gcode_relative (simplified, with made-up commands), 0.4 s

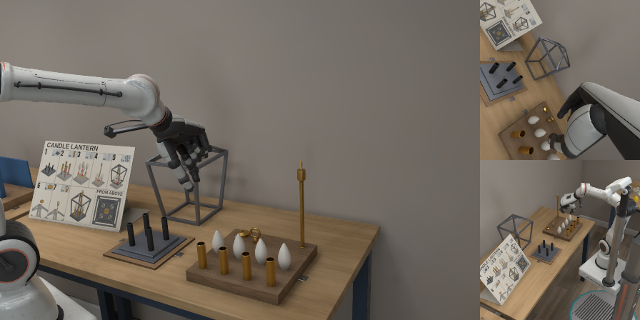R 518 -76 257, 17 -28 -95, 84 54 0, 23, tips 22 35 176, 22 98 178, 9 62 106, -14 57 94, -30 55 85. Base. Camera -231 -965 680, 69 65 -31, 67 -74 -6

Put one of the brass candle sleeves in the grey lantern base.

G91 G1 X-0.2 Y0.1 Z-28.5 A0.0 B0.0 C0.0 S23.1
